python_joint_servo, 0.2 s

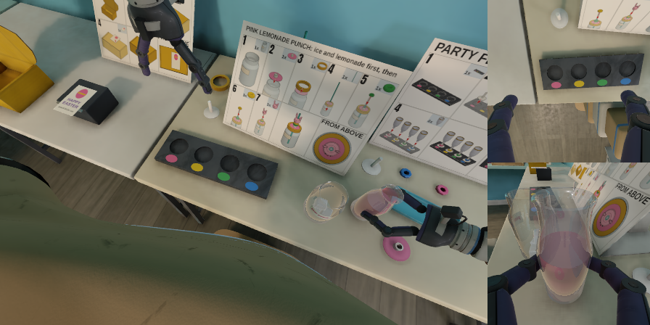R joints 54 67 -103 98 1 33 136, 344 -215 74, 24 90 -38, 97 -26 0, 49, tips 0 -38 145, 0 28 145. L joints 135 37 -125 111 -72 30 -112, 370 293 269, 0 0 -100, 0 -100 0, 126, tips 0 75 146, 0 -74 147. Torso joints 492. Base. Camera 82 23 582, 44 17 -88, 37 -93 0
right.servo_j([0.944, 1.171, -1.800, 1.718, 0.023, 0.574, 2.368])
right.gripper.move(0.049)
right.move_thumb(0.000, -0.038, 0.145)
right.move_index(0.000, 0.028, 0.145)
left.servo_j([2.365, 0.640, -2.181, 1.939, -1.258, 0.519, -1.949])
left.gripper.move(0.126)
left.move_thumb(0.000, 0.075, 0.146)
left.move_index(0.000, -0.074, 0.147)
torso.move(0.492)
base.move(0.000, 0.000, 0.000)

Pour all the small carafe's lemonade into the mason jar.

right.servo_j([0.972, 1.223, -1.783, 1.801, 0.005, 0.520, 2.359])
right.gripper.move(0.034)
right.move_thumb(0.000, -0.006, 0.136)
right.move_index(0.000, -0.016, 0.125)
